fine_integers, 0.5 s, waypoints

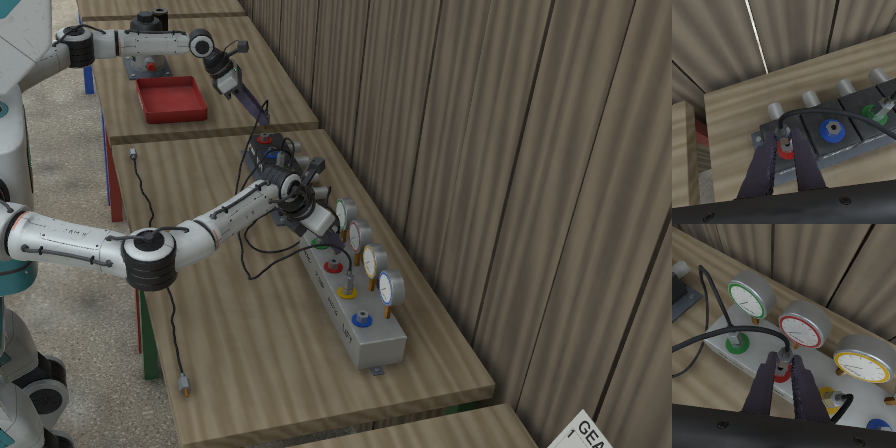R 727 -185 140, 56 26 -78, 42 -91 0, 20. L 731 409 138, 61 -13 -78, -22 -98 0, 20. Base. Camera 175 -1520 1144, 32 77 -55, 94 -33 9
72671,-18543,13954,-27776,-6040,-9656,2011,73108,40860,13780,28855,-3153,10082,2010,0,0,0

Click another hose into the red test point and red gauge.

72547,-18379,12185,-27749,-5870,-9677,0,72847,40761,12354,28740,-3107,10198,7,-5,2,1
